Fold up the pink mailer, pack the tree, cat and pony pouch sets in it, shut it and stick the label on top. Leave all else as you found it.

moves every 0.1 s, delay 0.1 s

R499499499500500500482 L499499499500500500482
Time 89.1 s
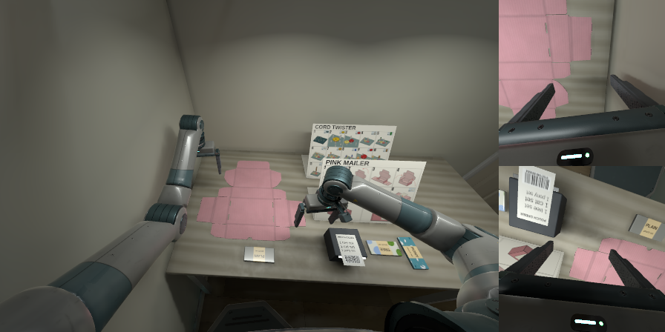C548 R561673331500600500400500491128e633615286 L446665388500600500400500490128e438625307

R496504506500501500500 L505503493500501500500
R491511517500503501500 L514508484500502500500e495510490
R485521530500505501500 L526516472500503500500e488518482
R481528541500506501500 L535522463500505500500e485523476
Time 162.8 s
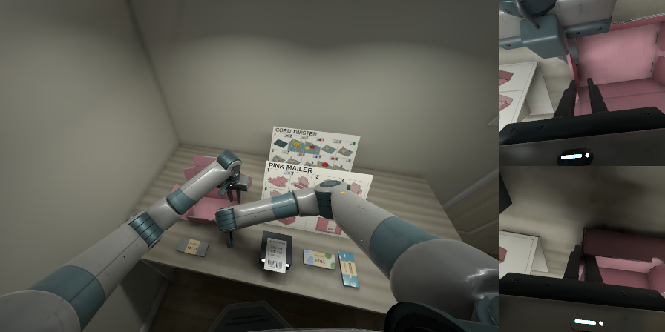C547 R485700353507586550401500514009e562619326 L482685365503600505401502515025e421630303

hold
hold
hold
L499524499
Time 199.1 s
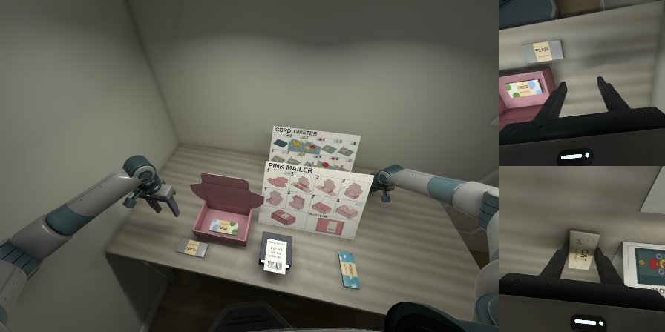C548 R646701392510591539403500525057e641590296 L414673341500600500402500519070e362613274

R499490499
R499475499
R498456498500499500500
R496440497500497500500
R490432495500494500500
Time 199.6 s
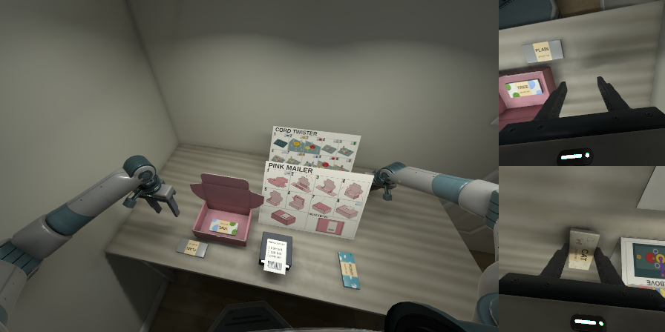C548 R646696392510591539403500525057e644587294 L414673341500600500402500519070e362613274

R483429494500490500500
R476430493500488500500
R470431493500486500500
R465433494500486500500
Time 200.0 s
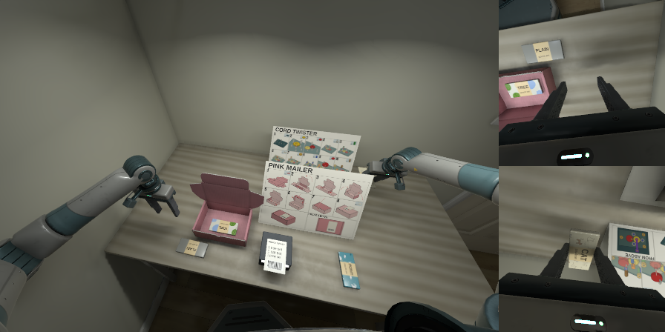C548 R642675391507591540401500517057e651576288 L414673341500600500402500519070e362613274

R460435496500486501500
R455439498500486501500e504478499
R451441500500486500500e500481506
R447445500500485500500e497487510
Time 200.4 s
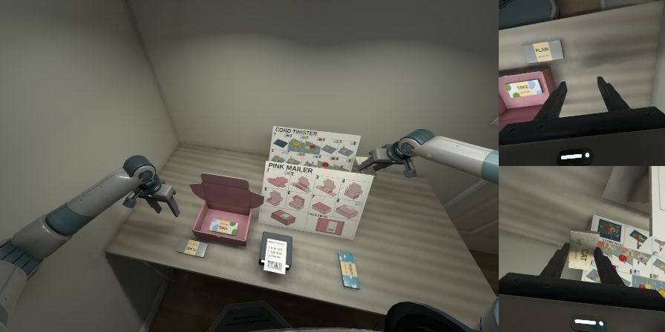C548 R632657390502591541400500504057e654568284 L414673341500600500402500519070e362613274

R443450500499485500500e495489513
R439454500499485500500e492492518
R436458500500486500500
R434462498500486500500
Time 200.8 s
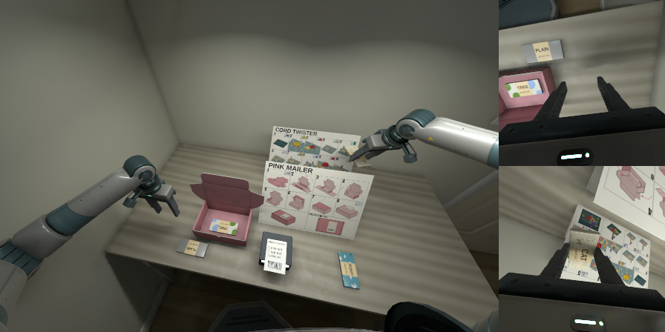C548 R613638390495591540401500486057e654564287 L414673341500600500402500519070e362613274

R431466496500486500500
R430470493500486501500
R429473490500485501500
R429476486500485501500
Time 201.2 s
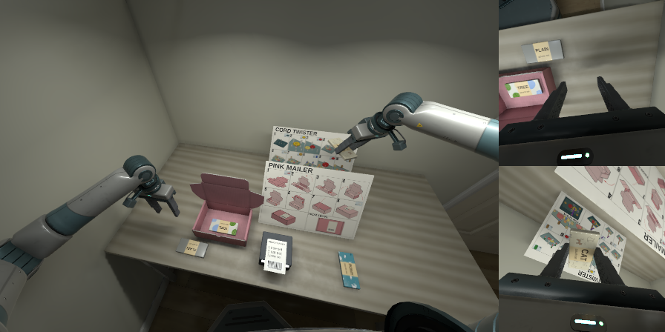C548 R592627389489591539404501471057e650562294 L414673341500600500402500519070e362613274

R430478481500485500500
R431480475500486500500
R433481470500486500500e482494525
R435483465500486500500
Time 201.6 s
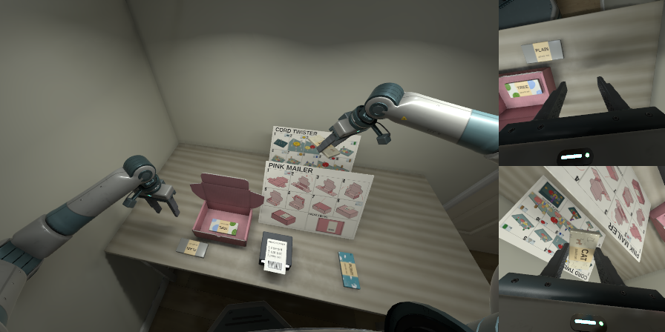C548 R570620384483591537410500456057e645562302 L414673341500600500402500519070e362613274

R436485460500485501500
R438488456499485501500
R440492454499485500500
R440497453499486500500
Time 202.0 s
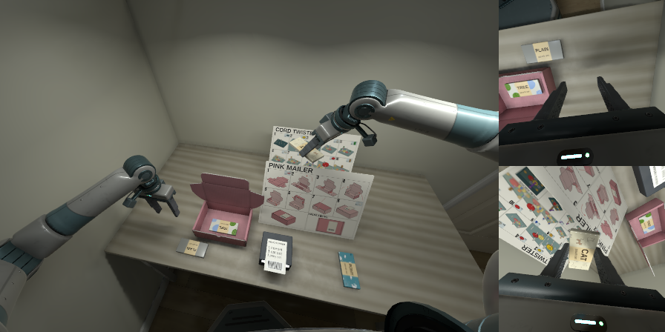C548 R552616374478591534417501445057e640560308 L415673341500600500402500519070e362613274

R441502452500486500500
R441508453500486500500
R442514454500485501500e466509529
R442521457499485501500
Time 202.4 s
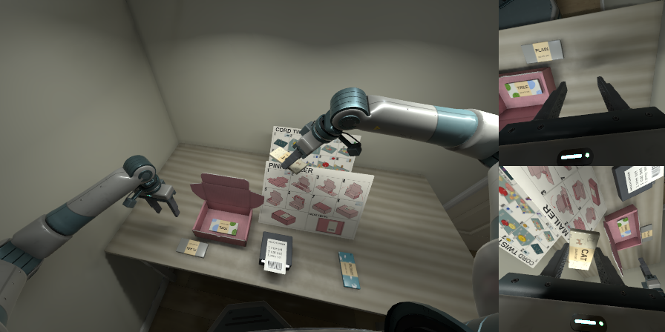C548 R531615358472591530428501431057e632561317 L415673341500600500402500519070e363613274

R443528460499485501500
R444534464500486500500
R446540469500486500500
R448545474500486500500
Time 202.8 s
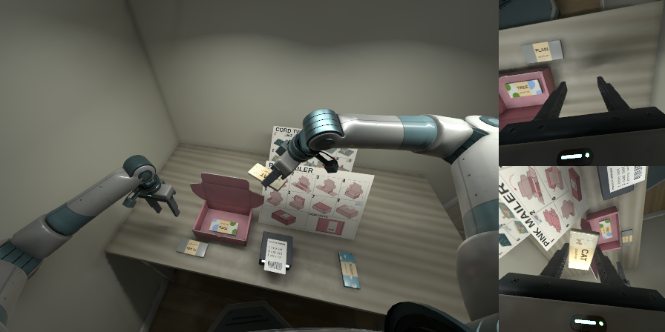C548 R513623346468592524440500420057e620566326 L415673341500600500402500519070e363613274

R450549479500486501500
R452552483500486501500
R454555488500486501500
R456557491500486501500
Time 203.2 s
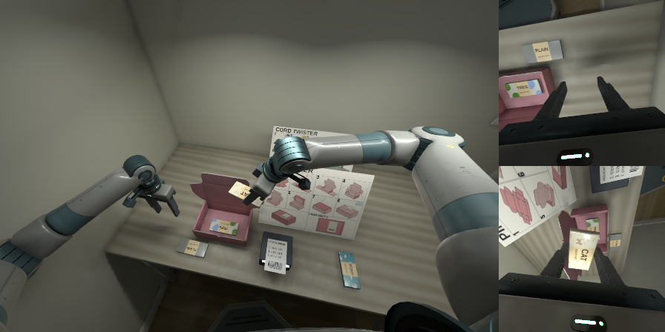C548 R499636339465592520451500413057e606578332 L415673341500600500402500519070e363613274

R458559495501486500500
R460561498501486500500
R461561502501486500500
R465556504500487501500
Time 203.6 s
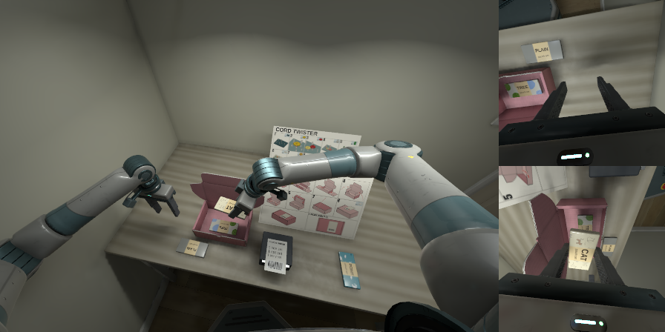C548 R483657336462592513467500406057e593590334 L415673341500600500402500519070e363613274

R472548504500489501500
R481535503500492501500
R490519502
hold
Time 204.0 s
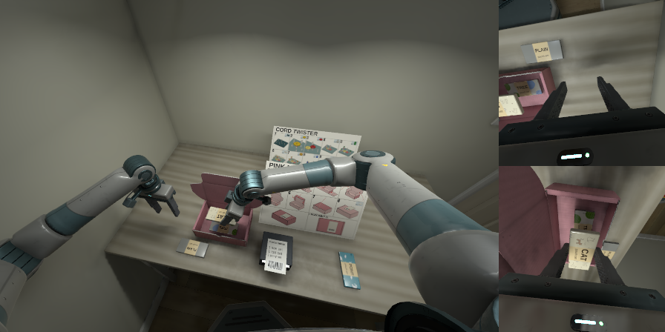C548 R473674337460591508480499402057e584598333 L415673341500600500402500519070e363613274

hold
hold
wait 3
R503499499
hold
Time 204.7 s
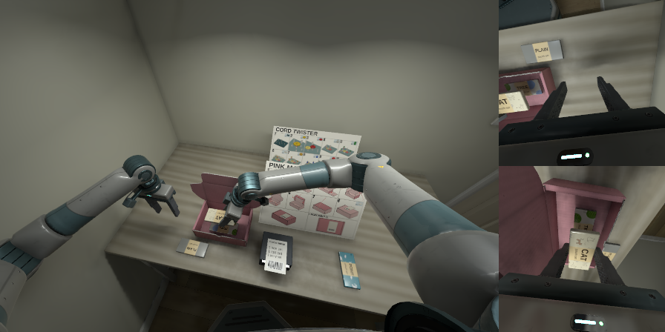C548 R472676338460591507481500402057e582599333 L415673341500600500402500519070e363613274

hold
hold
hold
R502514498
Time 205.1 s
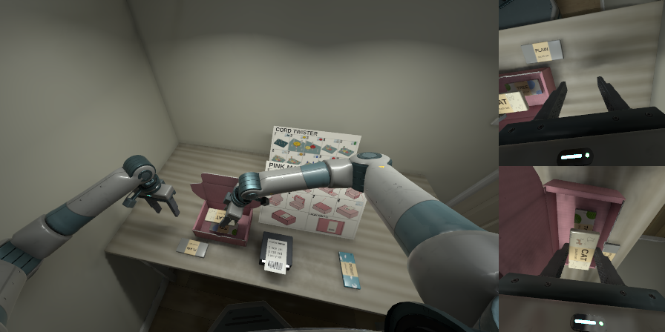C548 R472676338460591507481500402057e583599333 L415673341500600500402500519070e363613274

R502530498
R502546497e493519491
R501551498501500500500e489513495
R501546498e486504501
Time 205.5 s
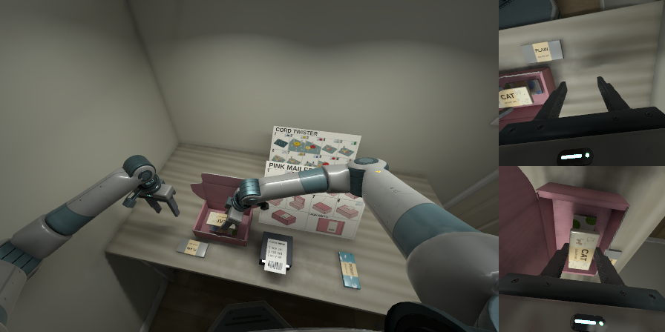C548 R473686338460591507481499402057e582602332 L415673341500600500402500519070e363613274

R501535499e486497505
R501521499e490495505
hold
hold
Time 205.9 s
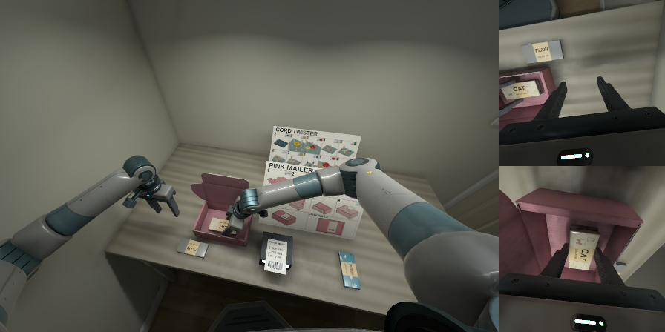C548 R473697337460591508481500402057e579603332 L415673341500600500402500519070e363613274

hold
hold
R501499499500500500513
hold
hold
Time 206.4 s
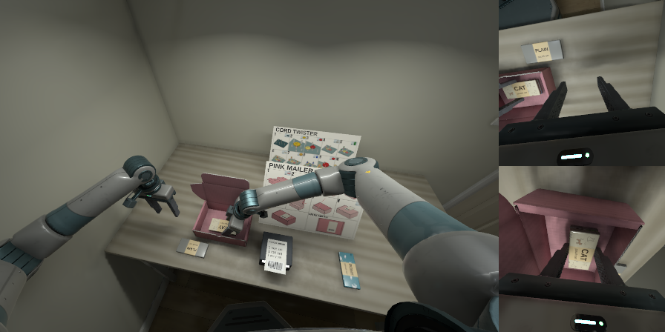C548 R473698337460591508481500402070e578603332 L415673341500600500402500519070e363613274

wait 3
R501496499
R501483498
R501466498
R502448496500501500500
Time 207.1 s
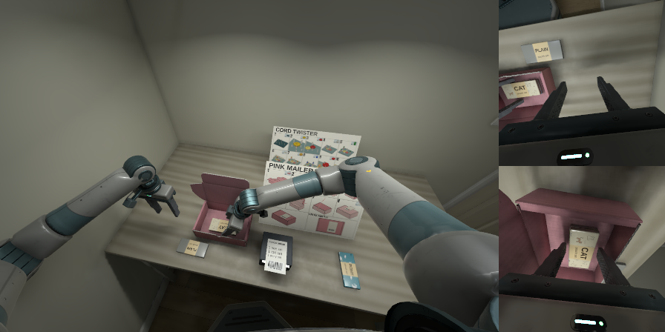C548 R473695337460591508481500402070e578602332 L415674341500600500402500519070e363613274

R506439494499503500500
R524450488496508498500
R543467482494514496500
R558484478492519494500
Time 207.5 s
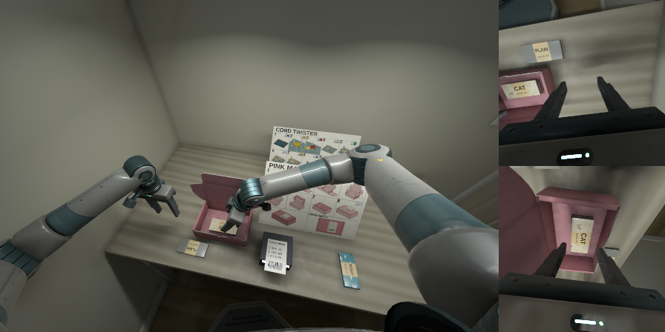C548 R476679335462592508476499403070e582594336 L415674341500600500402500519070e363613274

R565494475491522493500
R567498475490523493500
R567500475490523493500
R567500476490523493500
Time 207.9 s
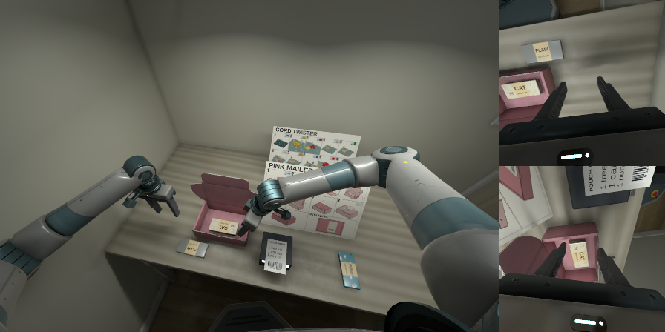C548 R496676328470595507454492412070e596592332 L415673341500600500402500519070e363613274

R567500476490523493500
R567500475490523493500
R567500475490522493500
R567501475490522493500
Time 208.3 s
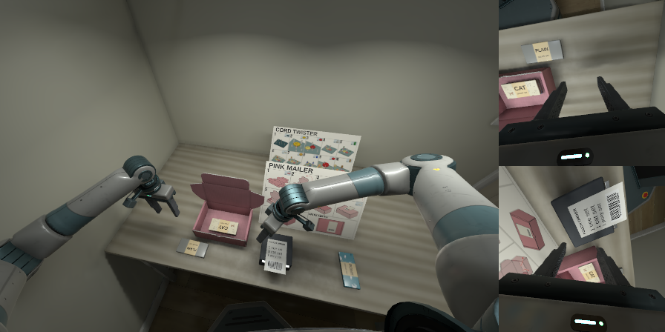C548 R517677321478598504433488427070e612591324 L415673341500600500402500519070e363613274

R567502475490523493500
R566503474490523493500
R566504474490523493500
R566504474490523493500e543483462
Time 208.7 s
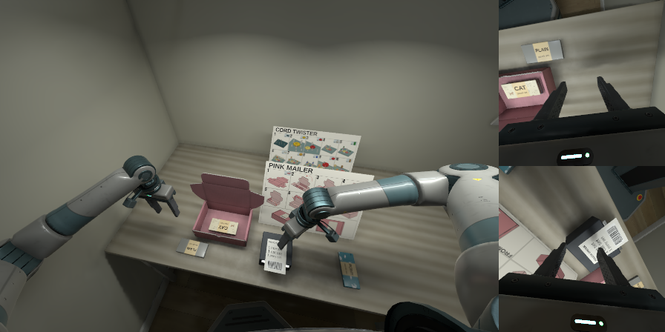C548 R535677315485599498418486445070e627589313 L415673341500600500402500519070e363613274

R566505474490523493500
R566506474490523493500
R565506474490523493500
R565507474490523493500
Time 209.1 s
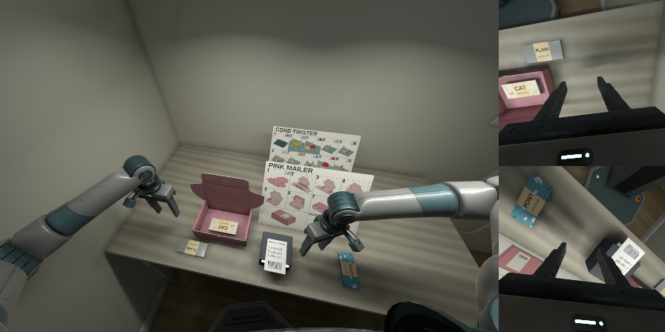C548 R558679306491599490405489472070e641583300 L414673341500600500402500519070e362613274

R565508475490523493500
R565509475490522493500
R563510476491522493500
R556509479492519494500
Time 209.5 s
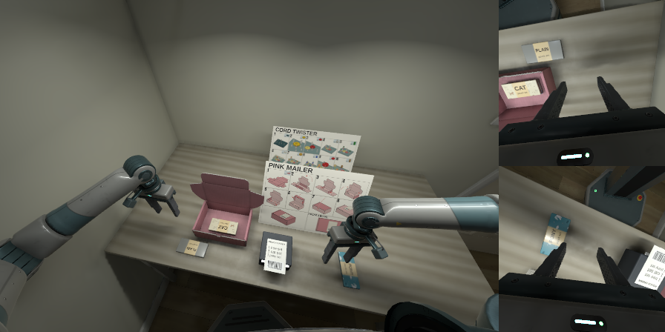C548 R579682299495598481400494498070e652577286 L414673342500600500402500519070e362613274

R545507483494516495500
R529505488496510497500
R515502494
hold
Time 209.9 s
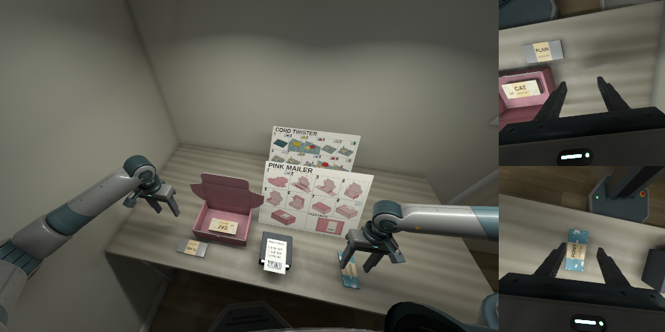C548 R592684294495597475401499514070e657573276 L414673342500600500402500519070e362613275

hold
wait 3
R498499499
hold
R498500499
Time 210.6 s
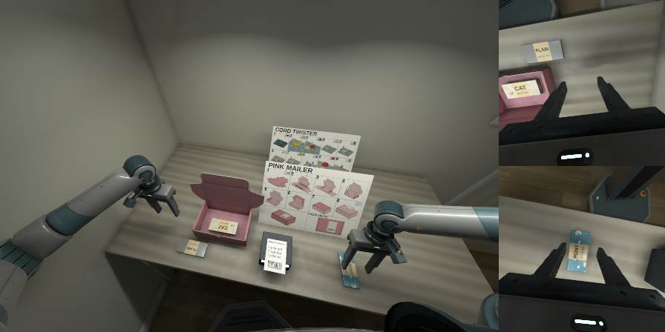C548 R593685294496597475401500515070e658572275 L414673342500600500402500519070e362613275

hold
hold
hold
R502511500500500500503
R504523500500499500500e493509512
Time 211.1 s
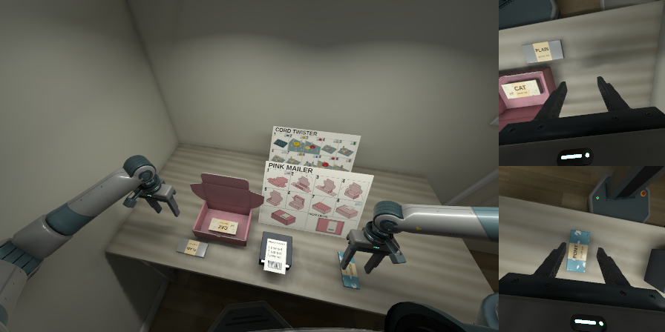C548 R593685294496597475401500515070e657573275 L414673342500600500402500519070e362613275

R505535500
R504540501
R502537500
R501530499
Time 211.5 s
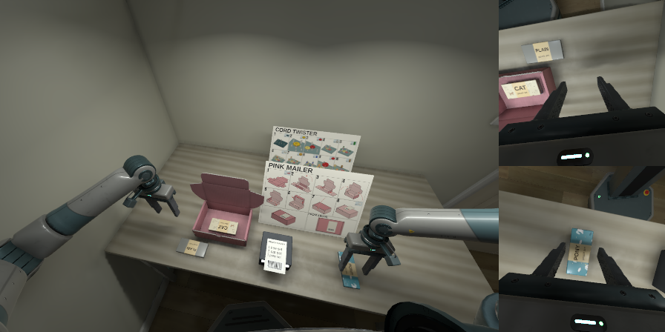C548 R594694294496597474401500514073e655576278 L414673342500600500402500519070e362613275

R500518499
hold
hold
R500500499
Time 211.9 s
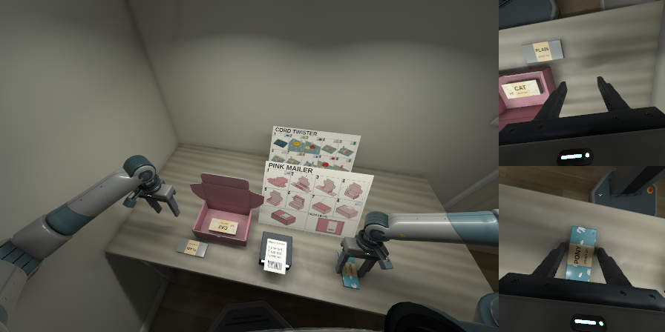C548 R595702294496597474401500514073e653580281 L414673342500600500402500519070e362613274

hold
hold
R500499499500500499481
hold
hold
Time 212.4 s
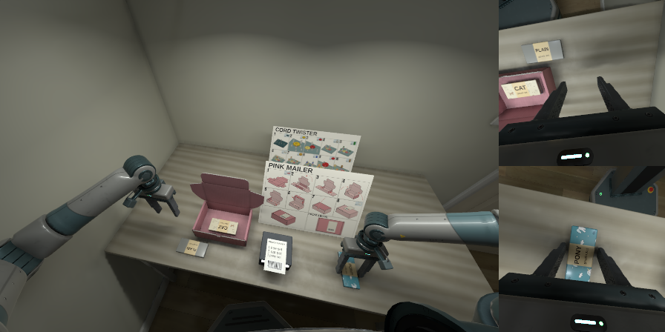C548 R595702294496597474401500514072e653580281 L414673342500600500402500519070e362613274

R500499499500500500500
hold
hold
R500491499
R499477499
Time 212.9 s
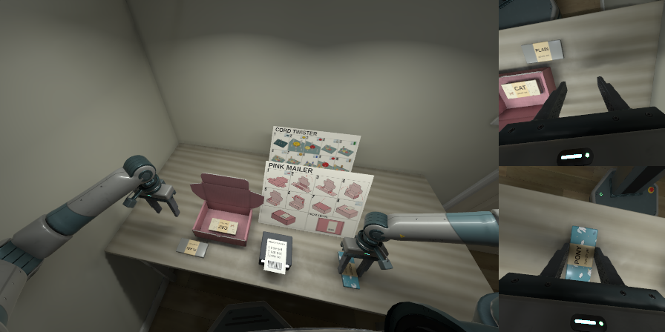C548 R595702294496597474401500514057e653580281 L414673342500600500402500519070e362613274

R494462501500502500500
R484451503500505500500
R469453506500511500500
R452462509500516500500
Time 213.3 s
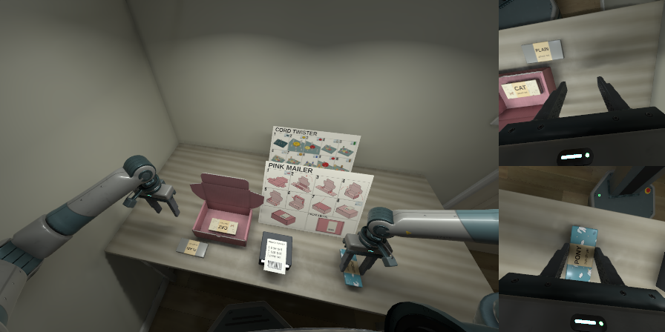C548 R593693294496597475401500516057e655576278 L414673342500600500402500519070e362613274

R440472512499521500500
R433478514500523500500e479514538
R431480516500524501500
R430481516500525501500
